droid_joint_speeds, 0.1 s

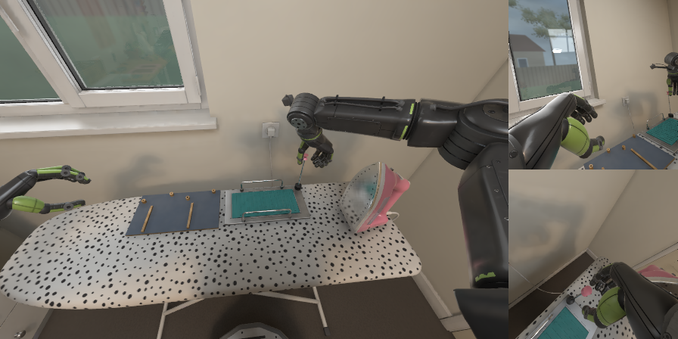R joints 104 34 -107 90 74 -95 131, 558 -229 1034, 9 15 -98, 27 -96 -12, 39, tips 15 22 124, 21 77 126, 4 74 124, -13 69 121, -28 73 109. L joints 116 105 -122 107 164 -35 -57, 427 373 1096, 37 -68 -63, -79 14 -60, 36, tips 15 -22 124, 21 -73 126, 4 -72 125, -13 -73 121, -28 -75 109. Torso joints 458. Base. Head -6 43. Camera 105 -7 1432, 73 -7 -68, -10 -100 0

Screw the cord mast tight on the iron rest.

[-0.04, 0.10, -0.42, 0.48, -0.54, 0.42, 0.57, 0.63, 0.000, 0.000, 0.000, 0.000, 0.000, 0.000, 0.000, 0.000, 0.000, 0.000, 0.000, 0.000, 0.000, 0.000, 0.000, 0.00, -0.01, -0.01, 0.00, 0.01, 0.01, -0.01, 0.63, 0.000, 0.000, 0.000, 0.000, 0.000, 0.000, 0.000, 0.000, 0.000, 0.000, 0.000, 0.000, 0.000, 0.000, 0.000, 0.002, 0.000, 0.000, 0.00, 0.00, 0.00]
